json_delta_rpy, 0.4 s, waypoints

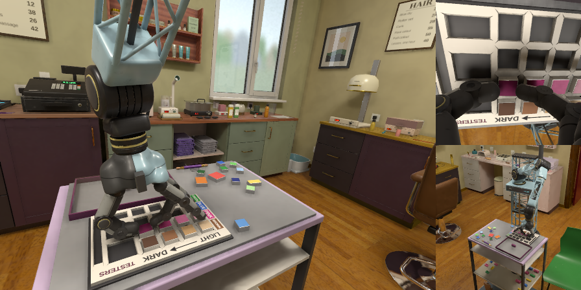R 664 363 30, -2 -12 -99, -14 -98 12, 20, tips 0 -24 158, 30 114 166, 0 20 160, -30 114 165. Base. Camera 301 490 329, 73 -62 -28, -62 -78 8

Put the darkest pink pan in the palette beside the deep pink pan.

{"arm": {"position": {"x": 0.0, "y": 0.0, "z": 0.1}, "grip": 0.15, "thumb": {"thumb_x": 0.0, "thumb_y": -1.0, "thumb_z": 0.0}, "index": {"index_x": 0.0, "index_y": -0.6, "index_z": 0.5}, "middle": {"middle_x": 0.0, "middle_y": 1.0, "middle_z": 0.0}, "ring": {"ring_x": 0.0, "ring_y": -2.2, "ring_z": 1.0}}, "base": {"forward": 0.1, "left": 0.0, "turn_left": 0.0}}
